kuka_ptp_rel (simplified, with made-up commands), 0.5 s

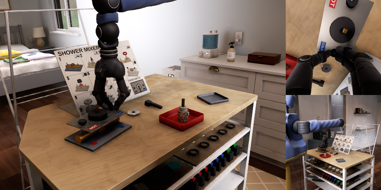R joints 92 15 -100 88 -80 1 153, 778 40 89, 3 0 -100, 99 16 3, 12, tips 0 -18 176, 15 17 177, -15 16 178. Torso joints 744. Camera 233 694 420, 50 -80 -33, -85 -52 -4

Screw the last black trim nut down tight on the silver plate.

PTP_REL {A1 2.52, A2 -0.15, A3 -2.61, A4 0.60, A5 2.03, A6 2.59, A7 -11.00}
GRIP(19.9)
SET_thumb({thumb_x 0.0, thumb_y -17.8, thumb_z 5.1})
SET_index({index_x 0.0, index_y 13.6, index_z 3.6})
SET_middle({middle_x 0.0, middle_y 13.6, middle_z 3.1})
SET_torso({t1 -0.8})
